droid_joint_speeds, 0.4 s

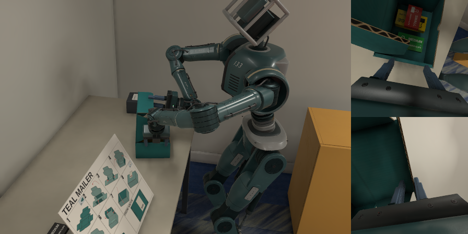R joints 82 20 -129 119 -26 -114 30, 473 -85 217, 99 -4 15, -15 1 99, 25. L joints 90 38 -114 99 105 -44 -41, 451 80 89, -1 -45 -89, -100 2 0, 77. Torso joints 429. Base. Camera 502 1428 986, -9 -87 -49, -100 8 3

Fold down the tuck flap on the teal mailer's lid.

[-0.23, 0.12, 0.18, -0.06, -0.08, 0.21, -0.11, 0.78, 0.00, 0.00, 0.00, 0.00, 0.00, 0.00, 0.00, 0.30, 0.001, 0.000, 0.000, 0.000]
